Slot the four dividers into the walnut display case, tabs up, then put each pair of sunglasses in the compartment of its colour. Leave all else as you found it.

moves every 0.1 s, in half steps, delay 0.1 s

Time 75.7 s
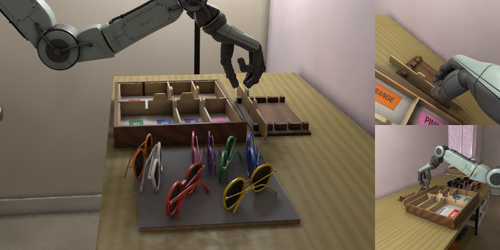C520 R536588580506600500599494513013t520540649i531573650m508573650r486549579e422560563

R522502503
hold
hold
hold
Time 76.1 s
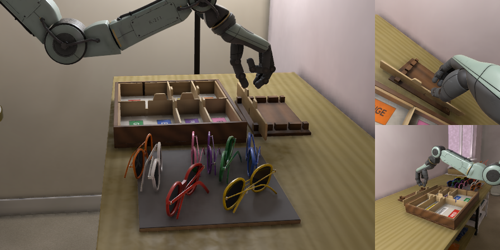C520 R539588581507600501599493511013t520540649i531573650m508573650r486549579e424559564

R500518500498502499500
R500534500
R499544502
R499544502
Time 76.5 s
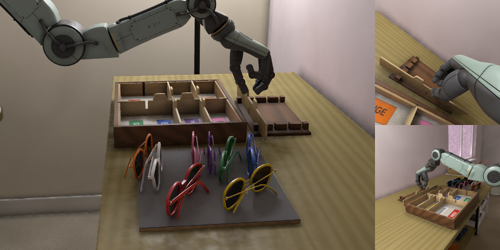C520 R539593581507600500599493510013t520540649i531573650m508573650r486549579e423559564

R498540499
R498528499
R500514500
hold
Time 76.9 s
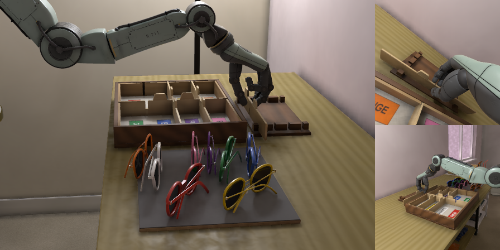C520 R539601581507600500599493510013t520540649i531573650m508573650r486549579e421561564

R500500500
hold
Rt500501500i500499500m500498500
Rt500504500i500496500m500495500
Rt500504500m500495500
Rt500504500i500496500m500495500
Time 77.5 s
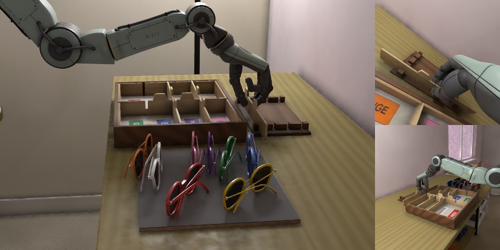C520 R539601581507600500599493510008t520542649i531570650m508569650r486549579e421561564

Rt500504500i500496500m500495500
Rt500504500i500496500m500497500
Rt500499500i500495500m500500499
Rt500502499i500499500m499497499
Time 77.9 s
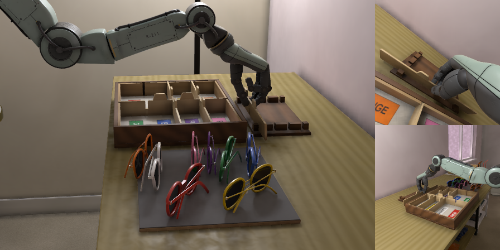C520 R539600581507600500599493510003t520544649i531566650m509566651r486549579e421561564

Rt500507498i499499499m499495498r500500499
Rt501512496i499498498m499494498r500500496
R500498500t501512496i499496498
R500482500r500500496
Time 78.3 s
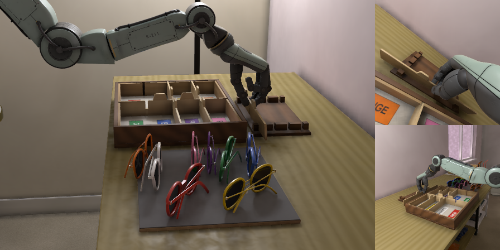C520 R539601581507600500599493510001t520545648i530566649m508565650r486549577e421561564

R500458500t501510497m500494497r500500497
R500432500r500501497
R492416499r500501497
R465426499
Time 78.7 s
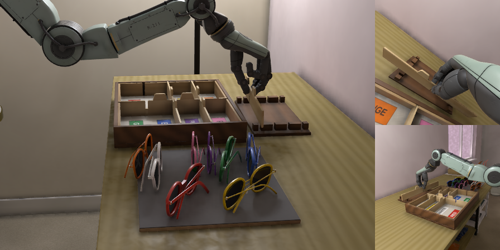C520 R539590581508600500599492510001t520546648i531566650m508565650r486549573e422560564

R432446497r500501497
R407472495501498503500
R395492493r500501497
R389502493501498503500
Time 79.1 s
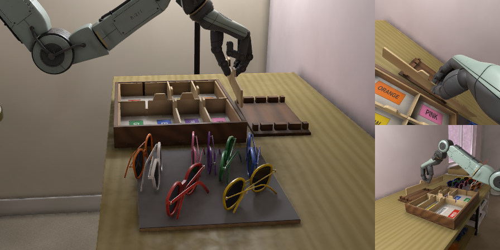C520 R520579579508600501599492511001t520546648i531566650m508565650r486551569e412567563

R389502493502498501500
R391502494
R389504493501498503500
R389502493503498503500
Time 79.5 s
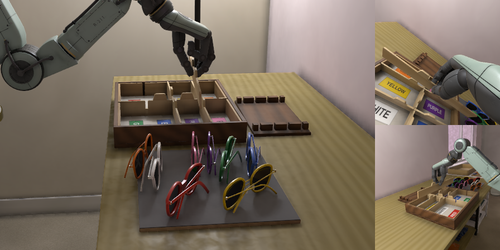C520 R499579578509600502599491512001t520546648i531566650m508565650r486551568e397574561

R391504494
R399508494
R409516495501498503500
R442528496
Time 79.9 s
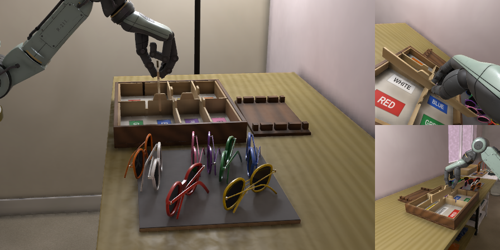C520 R476580577509600504599491512001t520546648i531566650m508565650r486551568e378580559

R477534499
R496524501
R500510500
R500500500499500502500
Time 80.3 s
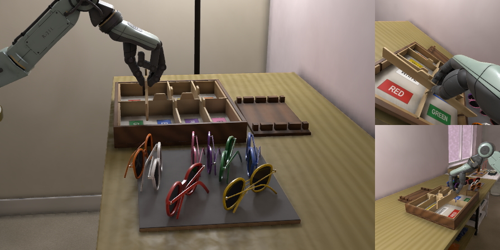C520 R470586577508600504599492513001t520546648i531566650m508565650r486551568e367581558

hold
hold
R501502498502496501500
R501502498504492501500
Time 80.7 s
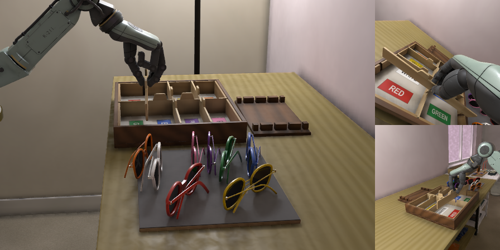C520 R470586577507600504599492513001t520546648i531566650m508565650r486551568e368581558

R499500497504494501500
R498500499
R499502502502498501500
R500504500
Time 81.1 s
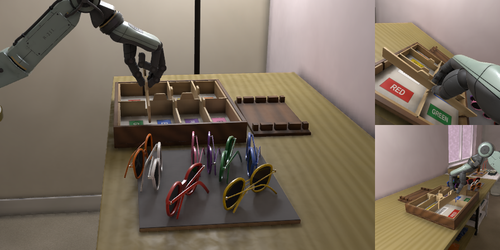C520 R470586577506600507598493517001t520546648i531566650m508565650r486551568e368581558

hold
R500500500
hold
hold
R500504500
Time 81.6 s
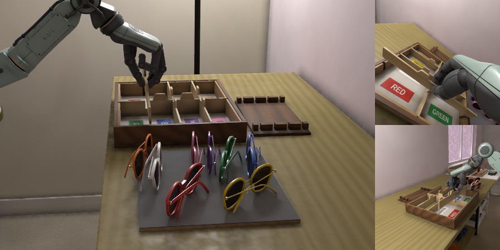C520 R470587577506600507598493517001t520546648i531566650m508565650r486551568e368581558

R500508500
R500508500t500510497m499494497r500501500
R500508500
R500506500
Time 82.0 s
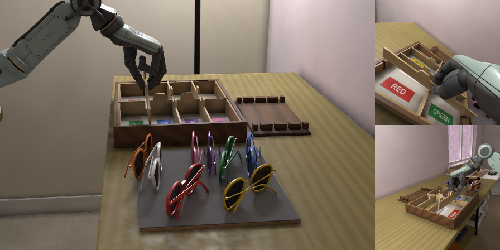C520 R470588577506600507598493517001t520546648i531566650m508565650r486551568e367581558

R500504500
hold
hold
R498500499
hold
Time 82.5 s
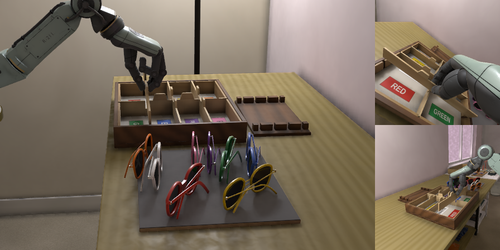C520 R470589577506600507598493517001t520545648i531566650m508565650r486552568e366581557

R500500500
hold
R502502501499500502500
R503504499498498506500
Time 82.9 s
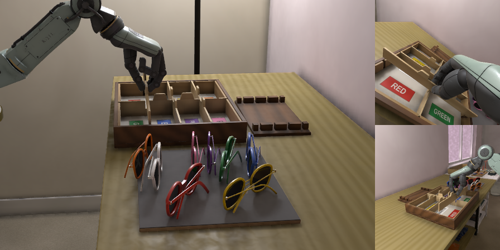C520 R470589577506600507598493517001t520545648i531566650m508565650r486552568e366581557

R503506499496498505500
R500506500494500498500
R497506503496500494500
R497506503497500497500
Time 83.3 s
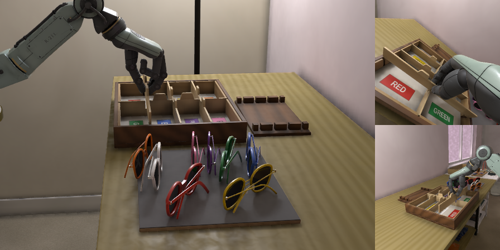C520 R470591577505600504598494518001t520546648i531566650m508565650r486552568e366581558

R498508499496500499500
R500510500496500501500
R501508503
hold
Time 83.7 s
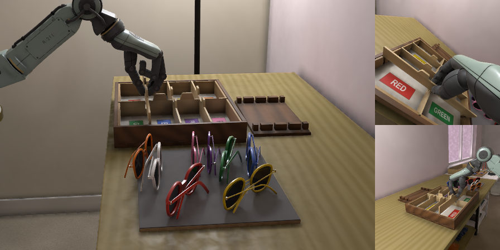C520 R470592577506600501598494518001t520546648i531566650m508565650r486552568e365582558

hold
Rt499507498i499497499m500495498
Rt500502499i500499499m500498499
Rt500499500i500501500m500501500
hold
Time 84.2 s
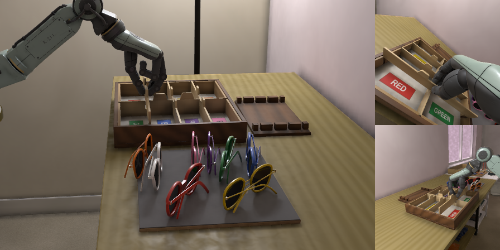C520 R470592577506600501598494518003t519544649i531567649m508565650r486552568e365582558

Ri500501500m500501500
Rt500499500i500501500m500501500
Rt500497500i500503500m500503500
Rt500496500i500504500m500504500
Ri500503500m500505500r500499502
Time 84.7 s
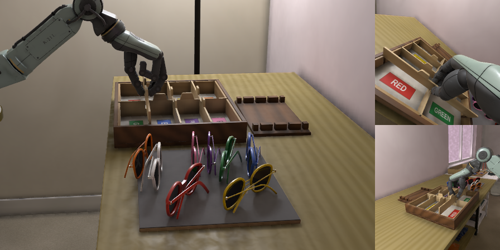C520 R470592577505600501598494518008t519542649i531569649m508568650r486552568e365582558

Rt500499500r500498506
Rr500499506
R500492500498494499500i500501500r500499507
R500482500496488499500r500499506
